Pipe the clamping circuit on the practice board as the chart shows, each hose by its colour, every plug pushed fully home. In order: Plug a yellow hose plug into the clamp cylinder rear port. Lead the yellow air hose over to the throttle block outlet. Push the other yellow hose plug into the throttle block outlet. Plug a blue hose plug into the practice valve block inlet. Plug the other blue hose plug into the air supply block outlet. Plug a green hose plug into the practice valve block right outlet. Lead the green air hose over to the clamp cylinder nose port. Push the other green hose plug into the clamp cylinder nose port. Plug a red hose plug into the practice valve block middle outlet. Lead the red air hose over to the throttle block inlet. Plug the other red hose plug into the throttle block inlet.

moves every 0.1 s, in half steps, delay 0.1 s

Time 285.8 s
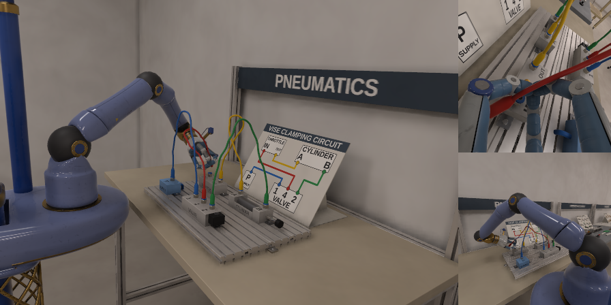C513 R487588569555546430421500438000t500490632i505501633m495501633e432515549

hold
R496498502
R491496505i491497494
R481496508
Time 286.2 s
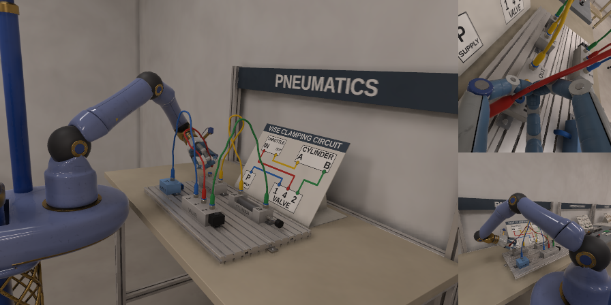C513 R487588570555546430421500438000t500490632i505501634m494501634e432515549

R473494511
R466496516502500504500
R458498519507500505500
R454502520509502507500
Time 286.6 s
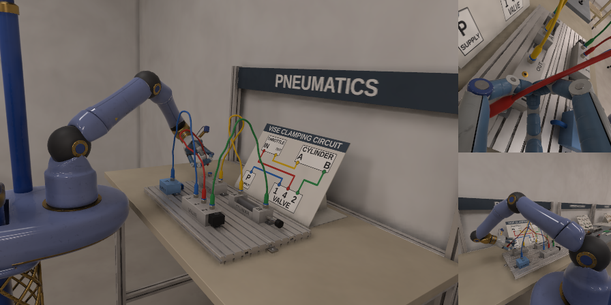C513 R481587572555546430422500438000t500490632i505501634m494501634e430515550

R452510520511502509500
R456520517516500514500
R459528513520500518500
R467534508524500519500t500505497i490496493m511496492e515484478
